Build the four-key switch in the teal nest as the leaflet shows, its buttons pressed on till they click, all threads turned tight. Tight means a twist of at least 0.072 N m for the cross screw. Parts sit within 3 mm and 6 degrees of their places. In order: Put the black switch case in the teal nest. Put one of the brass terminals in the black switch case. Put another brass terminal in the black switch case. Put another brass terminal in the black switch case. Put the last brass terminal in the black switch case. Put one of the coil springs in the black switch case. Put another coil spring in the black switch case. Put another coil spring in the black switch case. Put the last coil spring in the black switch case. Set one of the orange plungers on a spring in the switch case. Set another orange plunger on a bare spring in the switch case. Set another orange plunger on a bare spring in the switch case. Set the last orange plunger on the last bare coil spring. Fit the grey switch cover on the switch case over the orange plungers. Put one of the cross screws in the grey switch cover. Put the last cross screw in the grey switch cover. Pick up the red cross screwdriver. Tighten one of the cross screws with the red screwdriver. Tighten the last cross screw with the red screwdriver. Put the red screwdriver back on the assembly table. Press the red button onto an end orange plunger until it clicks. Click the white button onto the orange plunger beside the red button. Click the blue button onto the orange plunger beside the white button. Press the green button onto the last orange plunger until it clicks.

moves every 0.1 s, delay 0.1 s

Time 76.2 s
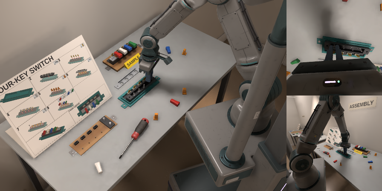C549 R508763503500600499455499411009e561637485

R500505500
hold
hold
hold
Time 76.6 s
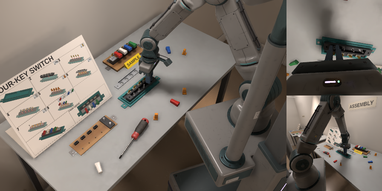C549 R508765503500600499455499411009e560638486

R500500500500500500507
hold
hold
hold
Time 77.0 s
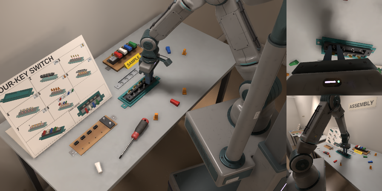C549 R508765503500600499455499411016e560638486

R500497499
R501492498
R502487491500498500500
R504486476500495500500
R506487458500490500509
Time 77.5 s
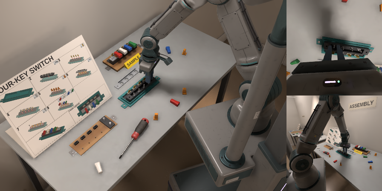C549 R508762502500600499456499410016e562636484

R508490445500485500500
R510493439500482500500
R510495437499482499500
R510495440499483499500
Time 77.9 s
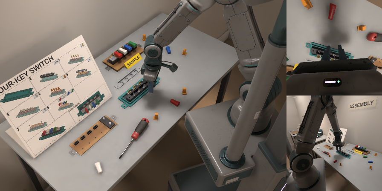C549 R511758482500600500473500404025e565630474

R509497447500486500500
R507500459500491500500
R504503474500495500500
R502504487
